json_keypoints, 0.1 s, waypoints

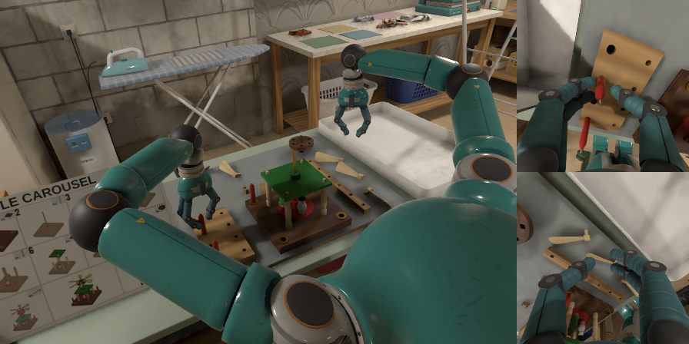R 551 -394 143, -6 -3 -100, -81 -58 6, 21, tips 0 -19 145, 12 18 147, -12 19 146. L 564 160 81, 1 0 -100, 9 -100 0, 21, tips 0 20 146, 12 -19 147, -12 -19 147. Base. Camera -108 403 671, 70 -45 -55, -58 -81 -8
{"right": {"points": [558.1, -391.3, 262.8, 567.6, -382.6, 141.8, 534.3, -406.2, 144.4], "thumb": [0.0, -19.5, 145.3], "index": [11.5, 18.3, 146.8], "middle": [-11.5, 18.7, 146.1]}, "left": {"points": [562.8, 159.8, 200.8, 565.9, 139.2, 80.8, 562.3, 180.5, 80.8], "thumb": [0.0, 19.8, 145.8], "index": [11.5, -18.9, 146.6], "middle": [-11.5, -18.6, 146.8]}, "base": [0.0, 0.0, 0.000]}

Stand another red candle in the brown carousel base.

{"right": {"points": [557.5, -391.1, 262.9, 567.2, -382.3, 141.8, 533.7, -406.1, 144.4], "thumb": [0.0, -19.2, 145.3], "index": [11.5, 19.1, 145.9], "middle": [-11.5, 18.7, 146.2]}, "left": {"points": [563.4, 160.7, 201.3, 565.9, 141.9, 81.5, 562.8, 177.8, 81.2], "thumb": [0.0, 14.8, 145.8], "index": [11.5, -14.9, 146.6], "middle": [-11.5, -13.6, 146.8]}}
